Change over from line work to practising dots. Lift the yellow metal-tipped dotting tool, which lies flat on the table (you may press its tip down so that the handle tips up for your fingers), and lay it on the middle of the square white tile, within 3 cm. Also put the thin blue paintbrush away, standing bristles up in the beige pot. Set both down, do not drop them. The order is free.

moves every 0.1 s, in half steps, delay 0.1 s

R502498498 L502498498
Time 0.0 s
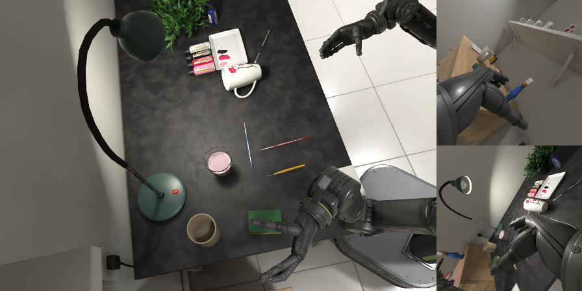C565 R556684394454501411417535543081t513490603i518589604m503590605r489590602l476588586e656722417 L497659265401493487487503599080t513510603i518411604m503410605r489410602l476412586e568733292

Lm500501500
Li498500500m500516499r500509501l500502501
L502500498i497500500m500537488r500536496l502520506
Li496500500m501547468r502554473l505545497
Li497500500m502536463r502545457l506552473
Lm501516473r502521462l504534460
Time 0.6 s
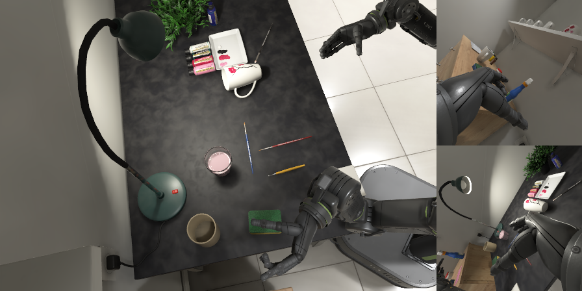C565 R556684394454501411417535543081t513490603i518589604m503590605r489590602l476588586e656722417 L497659265401493487487504599065t513510603i514411604m504455585r490457588l479446589e568733292

Li499500500m501504488
Lm500501494r500500494l500500488
Lm500500496l501500497
R502496500 L500496498m500500497r500500498l500500498
R502488500e498488500 L500486498e500488500
